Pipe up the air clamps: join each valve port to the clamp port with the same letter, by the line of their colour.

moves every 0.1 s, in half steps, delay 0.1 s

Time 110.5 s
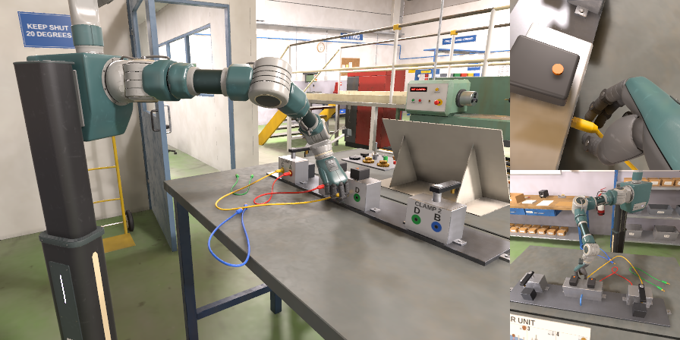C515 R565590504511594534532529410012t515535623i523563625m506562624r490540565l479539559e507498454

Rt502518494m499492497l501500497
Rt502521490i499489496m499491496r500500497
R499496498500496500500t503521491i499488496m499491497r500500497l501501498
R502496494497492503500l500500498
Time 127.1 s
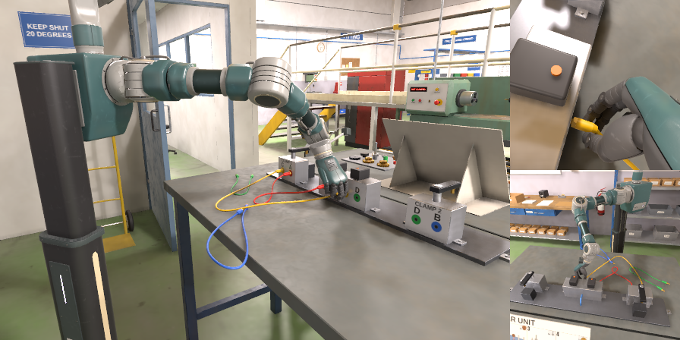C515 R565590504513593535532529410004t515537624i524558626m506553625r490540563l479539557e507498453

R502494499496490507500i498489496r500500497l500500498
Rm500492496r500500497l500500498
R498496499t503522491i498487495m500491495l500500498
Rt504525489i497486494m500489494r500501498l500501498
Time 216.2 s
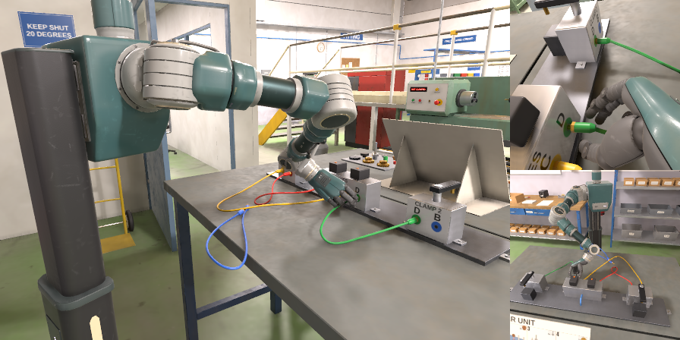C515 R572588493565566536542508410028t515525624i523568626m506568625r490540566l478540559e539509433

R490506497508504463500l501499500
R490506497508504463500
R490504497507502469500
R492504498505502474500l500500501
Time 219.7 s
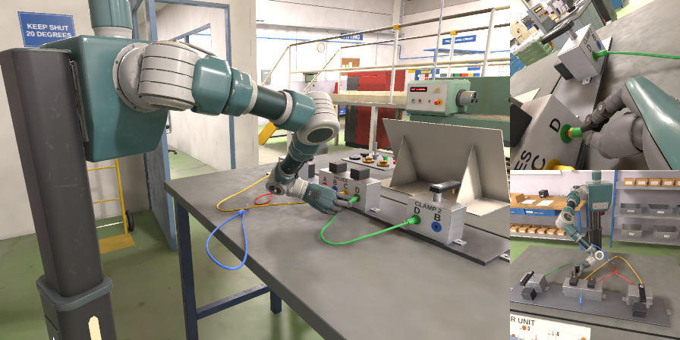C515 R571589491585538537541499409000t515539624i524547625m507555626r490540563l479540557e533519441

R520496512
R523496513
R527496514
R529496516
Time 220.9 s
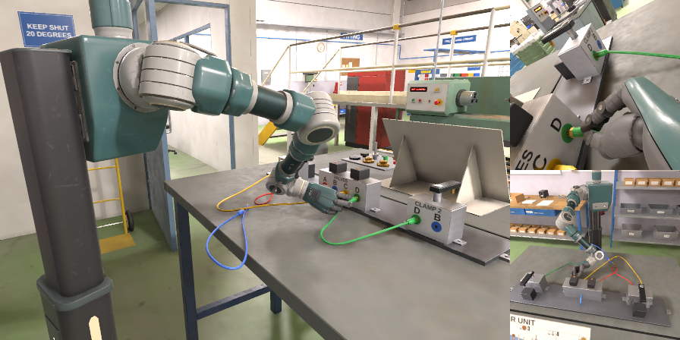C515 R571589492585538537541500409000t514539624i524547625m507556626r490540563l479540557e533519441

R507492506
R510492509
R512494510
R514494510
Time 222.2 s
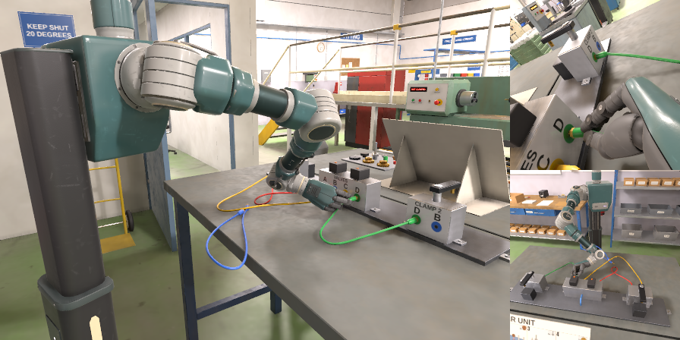C515 R571587492584542535539499408000t514539624i524546624m507556626r490540563l479539557e533517441

hold
hold
R510498507
R512498508
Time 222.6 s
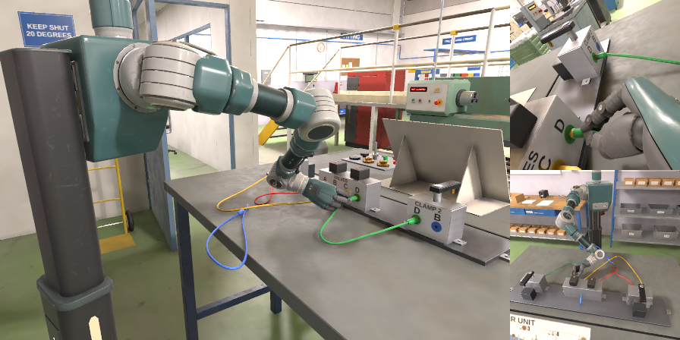C515 R571587492584543534538499407000t514539624i524546624m507556626r490540563l479539557e533517442

R516498511
R518496511
R520496512
R516496511
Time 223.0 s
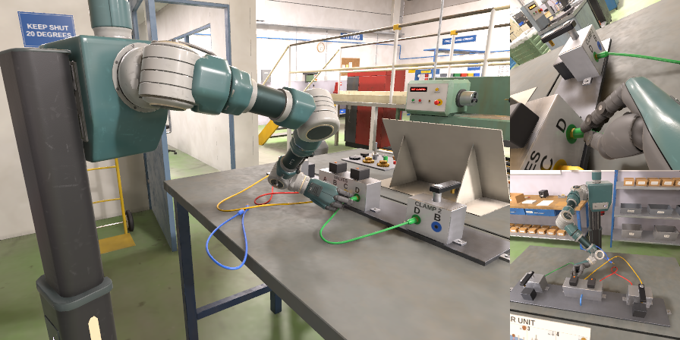C515 R573587493584543534538499408000t514539624i524546624m507556626r490540563l479540557e533517442

R520496512
R521496512
hold
R520498510
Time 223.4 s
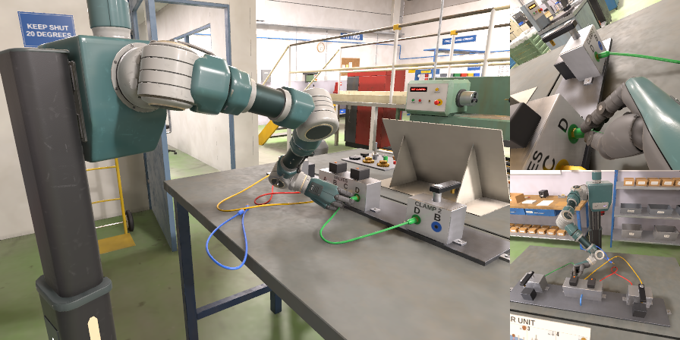C515 R573587493584543534538499408000t512539624i523546624m507558627r490540563l479540557e533517442

Rt504511497i499497499m499490496
hold
R518500509t504513496i498497498m499488495r500501499
R509500505
R501500498t505515495i498496498l500500499
R495500496t504516494i499495498m498487494
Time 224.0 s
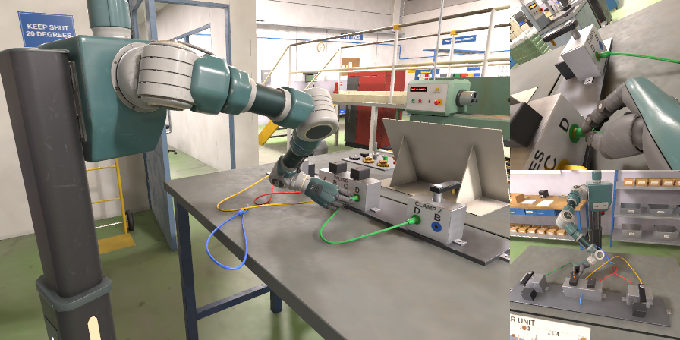C515 R573587493584543534538499408000t512540624i522545624m507558627r490541562l479540557e533517442

R491500493t504517494m498486494r500500499
R491500493t504518494i498494498
Rt504516494i498496498m499487494
Rt503510497i499498499m499490496
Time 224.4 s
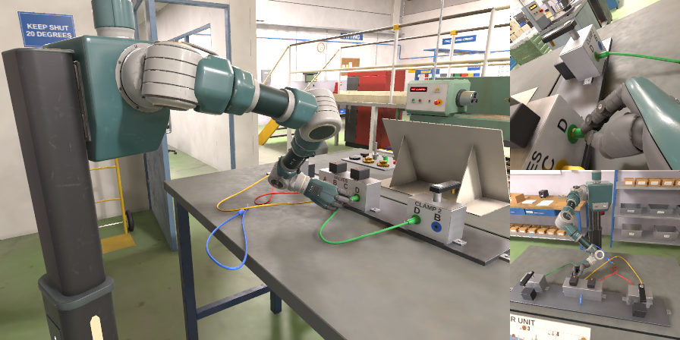C515 R572587493584542535538499408000t513540624i523545624m507557627r490541562l478539556e534517441

Rt503508498i500499500m499492497
Rt502507498r500500501
R494500498t502502499i501504501m499498497r500500502l500500501
Rt502492500i501514502m500507498l500500502
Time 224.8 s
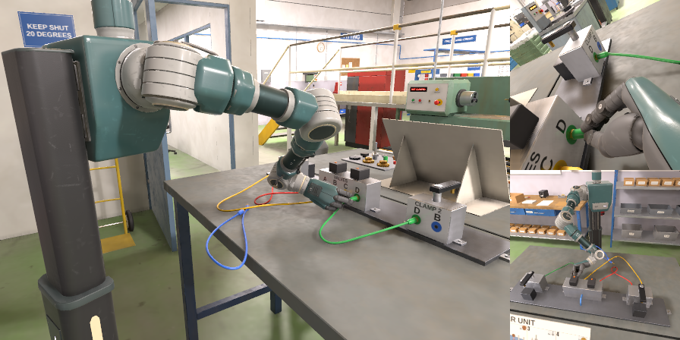C515 R572587493584542534538499408000t514540625i523546624m507556627r490541562l478539556e534517441

Rt501486500i500521501m500513499r500499503l500500503
Rt500485500i500518500r500500502
Rt500491500r500500502l500500502
Ri500504500l501500502
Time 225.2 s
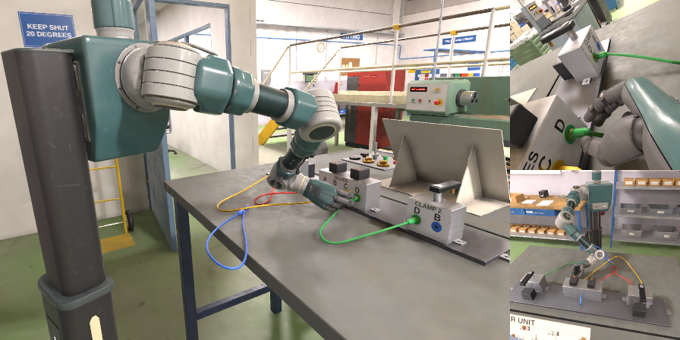C515 R572587492584542534538499408023t515528624i524565626m507567626r490540565l478539558e533517441

Rl501500502
hold
R496498499
Rl500500501
R494498498
R491494495499500502500
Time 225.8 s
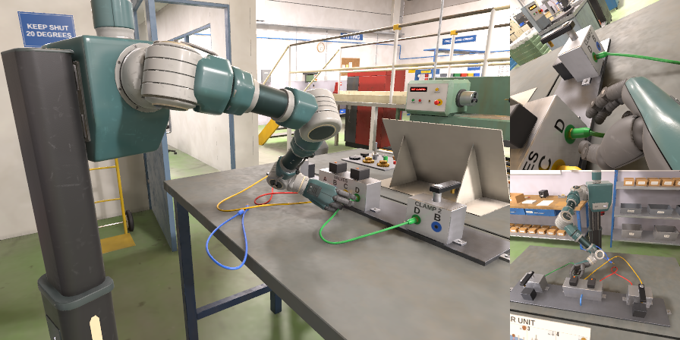C515 R571587492584542534538499408030t515524624i524569626m507569626r490541566l479539560e533517441

R479478488495498509500e513472491
R469460483492498521500
R469448483488500528500l500500499
R473450486485498531500
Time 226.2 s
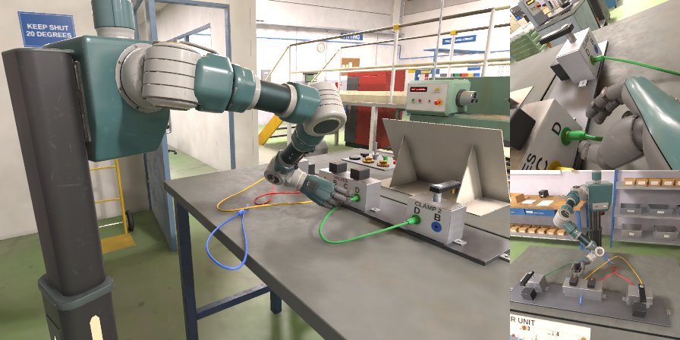C515 R567582490579552533539500408030t515524624i524569626m507569626r490541566l479539561e537509437

R468458489484492533500
R454466487485486531500
R440480485487478523500
R430494484489470518500
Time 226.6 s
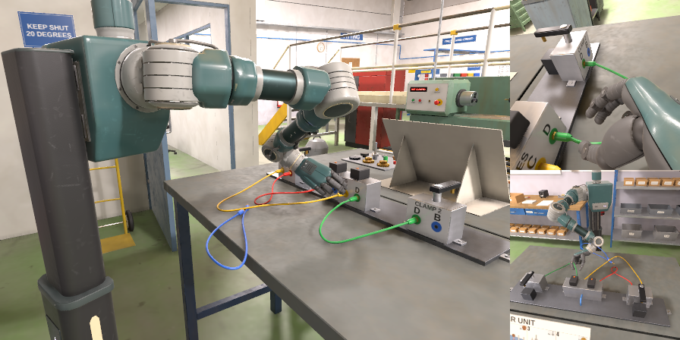C515 R560576487565570531543499410030t515524624i524569626m507569626r490540566l479539560e541502433

R424504483489466516500
R421506484490466514500
R421508484490466512500
R421510484490466512500
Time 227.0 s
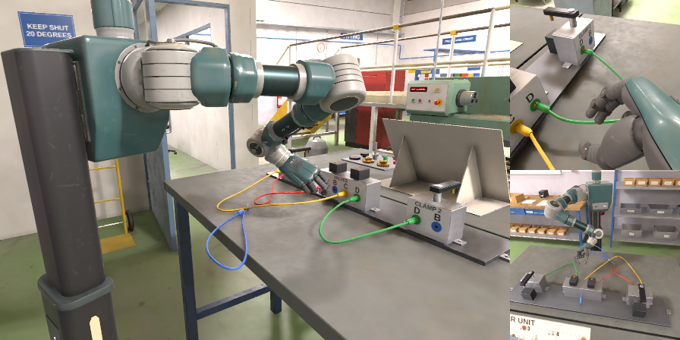C515 R545576484548579538562499422030t515524624i524569626m507569626r490540566l479539560e542499429

R421508484488464511500
R421508484487464511500
R421508486487464511500
R421508486485466508500
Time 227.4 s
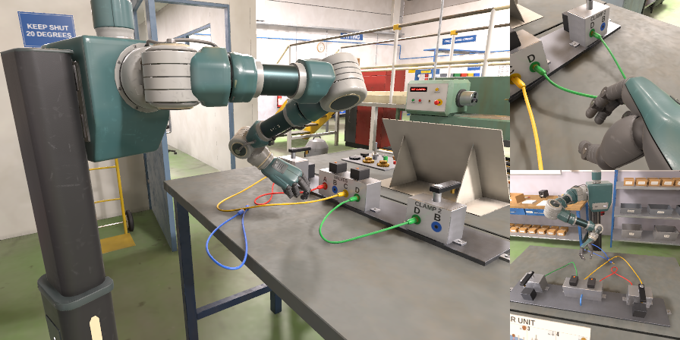C515 R529579481531586541580500440030t515524624i524569626m507569626r490540566l479539560e542499429

R421508486485466508500
R421510486486466506500
R421510486486466506500
R421508486484464506500
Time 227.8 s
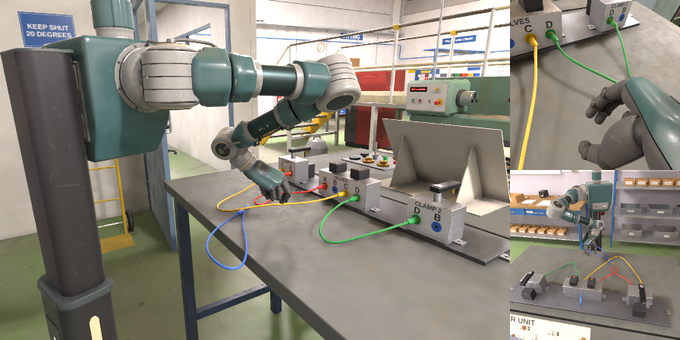C515 R512581478516591537592500461030t515524624i524569626m507569626r490540566l479539560e540500434

R421508486484464504500
R423510486484466504500
R432508489487472502500
R448506492489478501500
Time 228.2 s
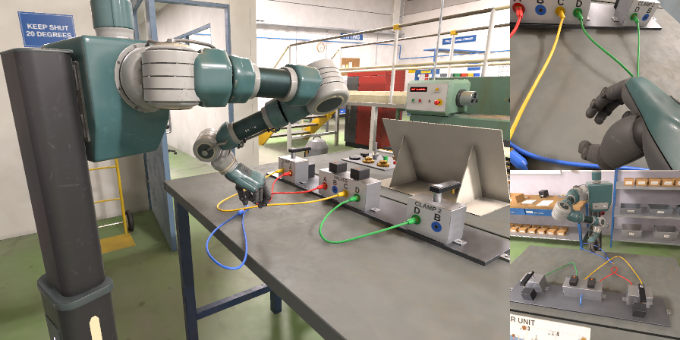C515 R496583475504596529599500485030t515524624i524569626m507569626r490540566l479539560e536502443

R468502495494486500500
hold
hold
hold
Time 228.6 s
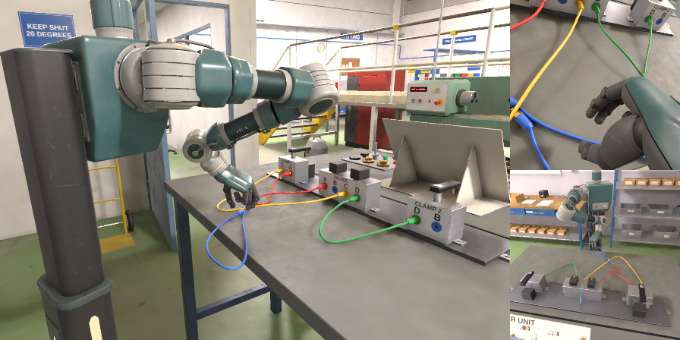C515 R489584474501597524600500496030t515524624i524569626m507569626r490540566l479539560e533503447

R498500499
hold
R498502499
hold
hold
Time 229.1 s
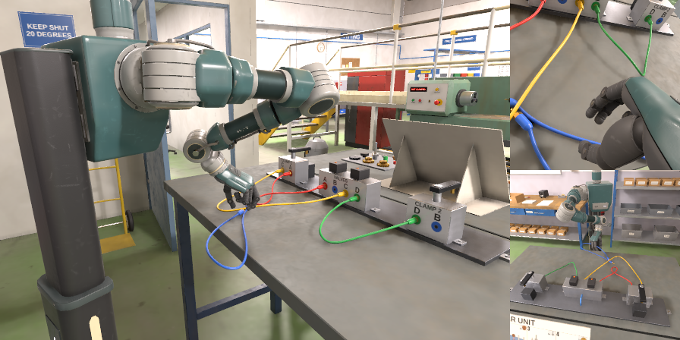C515 R489584474501597524600500496030t515524624i524569626m507569626r490540566l479539560e533503447

hold
R497512512492496500500t500503499i500498499m500498499
R497526524484494499500t501508498i499496499m499495498r500500499l500500498
R497536532477492500500t500503500i500499500m500498500r500499500l500500499
R497540532478490498500t500506499i500497500m500497499r500500499l500500499
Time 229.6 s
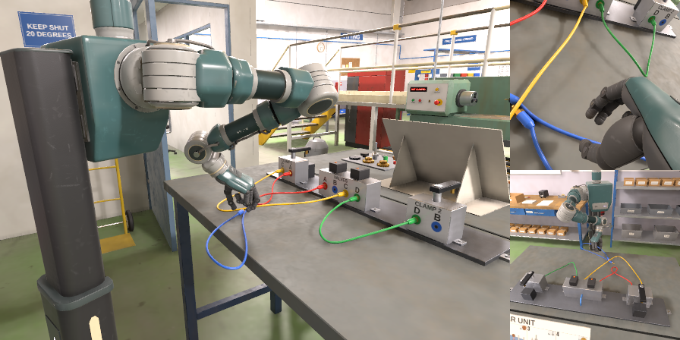C515 R489587476500598519600500498024t515527624i524567625m506567625r490540565l479539559e532503449

R499542527482492499500t499500501i500498501m500497501r500500501l500500501
R498544520488494499500t500501501i500496501m500496501
R499538512t500501501i500496500m500496501
R496528507t500503501i500494500m500495500e496526499
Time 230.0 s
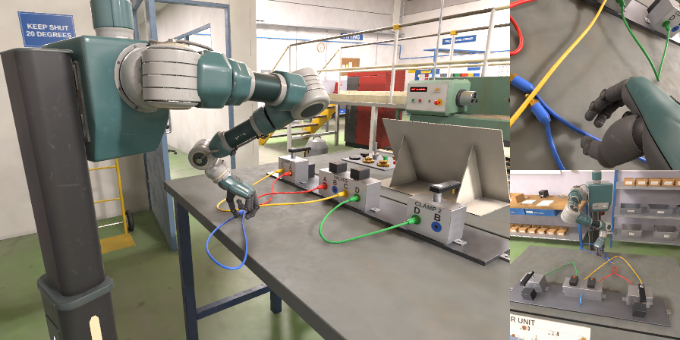C515 R490596481500600506600500503018t515530624i524564626m506563625r490540566l479539559e528506453

R497514503500500500500t500504500i500494500m500494500e503524490
Rt500505500i500494500e506520487
Rt500506499i500493499m500496500
Rt500505499i500493499m500496500
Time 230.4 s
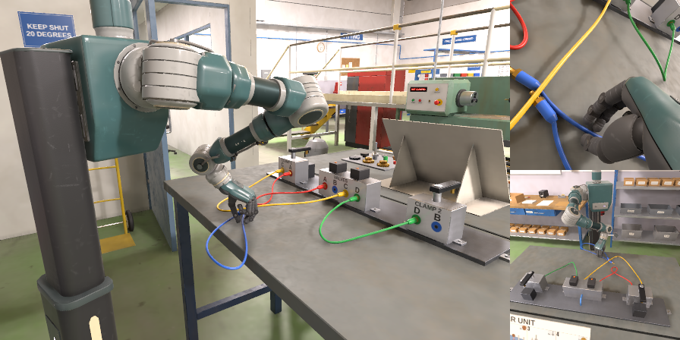C515 R490599482501600505600499504008t515534625i524558626m506556625r490540566l478539560e528510452

Rt500505500m500496501
Ri500495500m500497501
Rt500503500i500494499m500496501
R494506498t500500499m500495500
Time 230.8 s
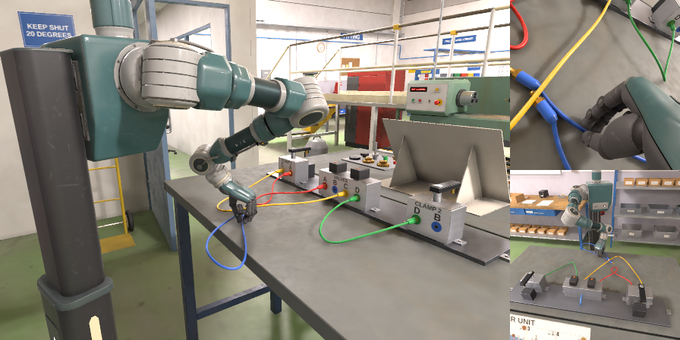C515 R490599482501600505600499504000t515537625i524552626m506553625r490540566l478539560e528510452

Ri499498499m500494500
Rt500512497i498496499m499497498r500500499
Rt501521494i497493498m499496497r500500497l501500497
Rt502527491i497490496m499493495
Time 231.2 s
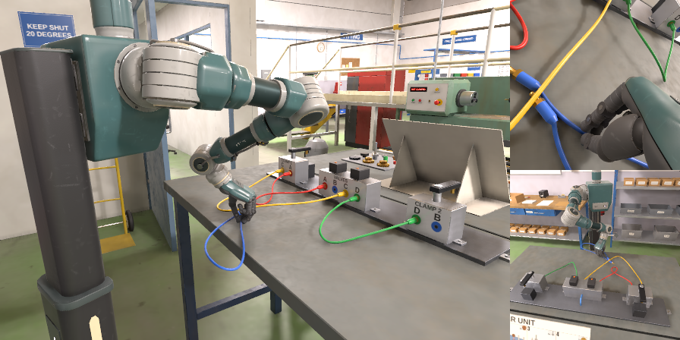C515 R490599482501600505600499504000t515534625i524548625m506549625r490540566l478539560e528510452

Rr500500497
Rr500500497l501500497
hold
Rt502527489i495489495m499490494r500500497
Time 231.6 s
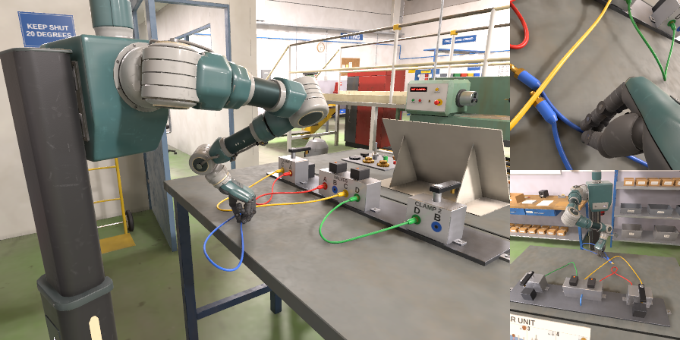C515 R490598482500600505600499504000t516537625i525549625m506550625r490540562l479539556e528510452

R498506499498500501500t504539480i493483491m498484490r500500497l500501498
R498506499494500500500t506544475i493479489m497481488
R498504499494500500500i493478489r500501498l500501498
R499504498496500499500
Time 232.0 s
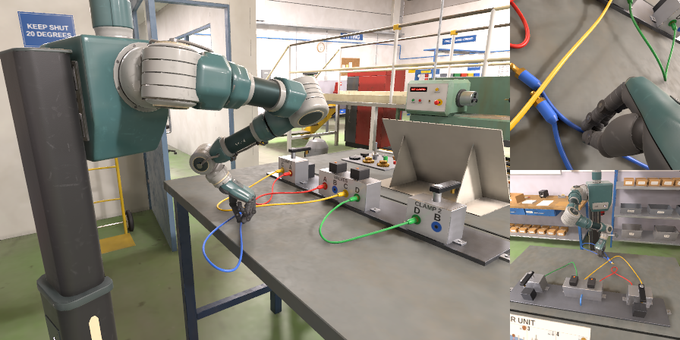C515 R490599483500600503600500504000t515538625i523548625m507550625r490540559l479540553e528510452

Rt506544475r500501498l500501499
Rm497481488r499501499l500501499
hold
Rt506545474m497480487r500501499l500501499
Rr500502499
R501506488
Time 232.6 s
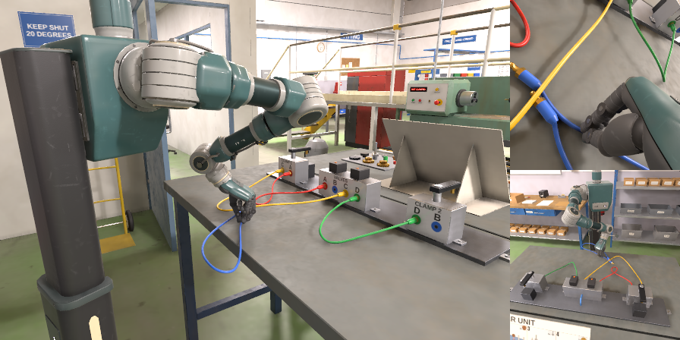C515 R490598483500600502600500504000t515538625i524546624m507550625r490541557l478542551e528510452

R506504479498498499500
R511504468
R514504465500496500500
R513504462500496500500
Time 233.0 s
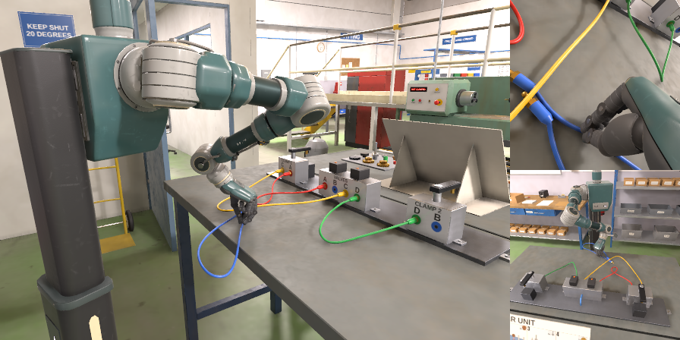C515 R491598480500600502600500505000t515538625i523545624m507550625r490543556l478542551e529509450

R512504466
R507504475498498499500
hold
hold
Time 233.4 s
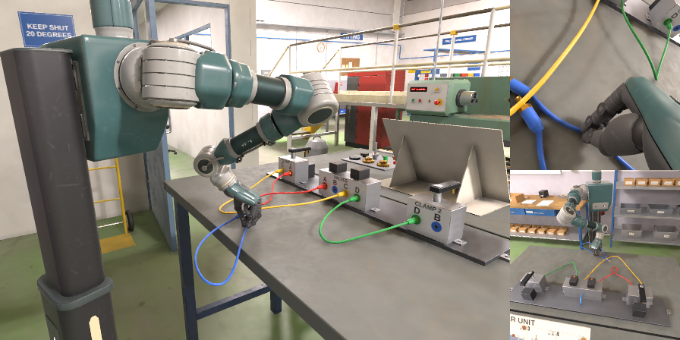C515 R494598474500600502600500507000t515538625i523545624m507550625r490543556l478542551e532508446

hold
R510504486501496498500
R524504476501494498500
R535502466498492499500
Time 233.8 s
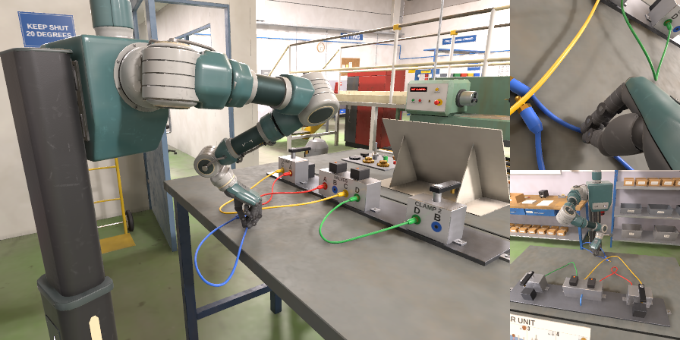C515 R494598473500600502600500509000t515538625i523545624m507550625r490543556l478542551e533508446

R539502465498492499500
R544502469500492500500
R546502471e530490438
R548502476501498498500e531502428
